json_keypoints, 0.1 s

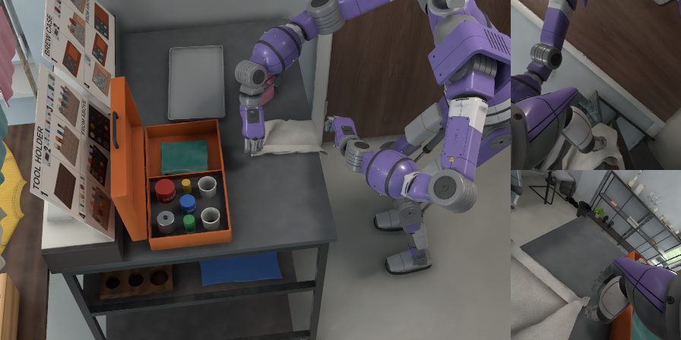R 591 63 843, 9 -14 -99, 0 99 -14, 30, tips 15 24 124, 21 69 126, 4 69 125, -12 70 121. L 348 75 839, 23 -42 -87, 11 91 -41, 31, tips 15 -24 124, 21 -70 126, 4 -70 125, -13 -70 122. Base. Camera 720 1359 2507, -6 -58 -81, -99 12 -2
{"right": {"points": [580.0, 79.5, 961.3, 590.7, 38.2, 846.4, 590.5, 87.7, 839.5], "thumb": [15.2, 24.3, 124.3], "index": [20.9, 69.3, 125.7], "middle": [4.1, 69.1, 125.1], "ring": [-12.1, 70.2, 121.2]}, "left": {"points": [319.9, 125.9, 944.3, 350.7, 98.1, 828.9, 345.3, 51.8, 849.9], "thumb": [15.0, -23.8, 124.3], "index": [21.1, -69.9, 125.8], "middle": [3.7, -69.8, 125.4], "ring": [-12.5, -70.0, 121.7]}, "base": [0.0, 0.0, 0.000]}

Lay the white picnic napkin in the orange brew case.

{"right": {"points": [577.1, 77.0, 977.4, 587.4, 35.8, 862.3, 587.2, 85.4, 855.5], "thumb": [15.2, 24.4, 124.3], "index": [20.8, 69.7, 125.5], "middle": [4.1, 69.2, 125.0], "ring": [-12.0, 69.7, 121.7]}, "left": {"points": [313.4, 128.6, 958.3, 343.9, 100.5, 842.8, 338.5, 54.4, 863.9], "thumb": [15.3, -23.5, 124.4], "index": [21.1, -69.8, 125.8], "ring": [-12.9, -69.9, 121.3]}, "base": [0.1, 0.0, 0.000]}
